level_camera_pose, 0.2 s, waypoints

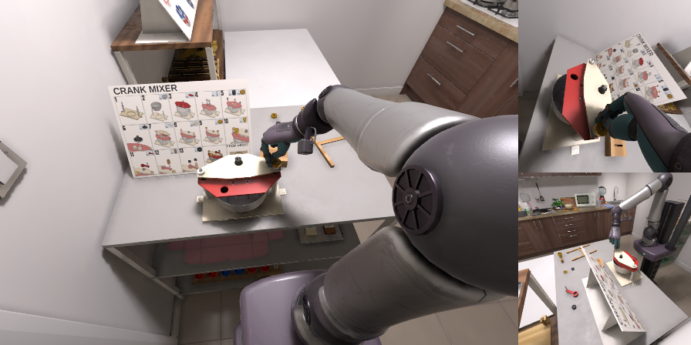R 44 474 416, 0 100 0, -91 0 41, 0, tips 17 62 116, 27 55 127, 5 57 126, -10 42 55, -22 42 50. Base. Camera 633, 0 78 62, 100 0 0
R511618354500600500409500541000t500500500i500500500m500500500r500500500l500500500 B500500500

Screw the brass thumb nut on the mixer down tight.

R512619353500600500415500553000t498488506i496491497m500493497r500500504l501499503
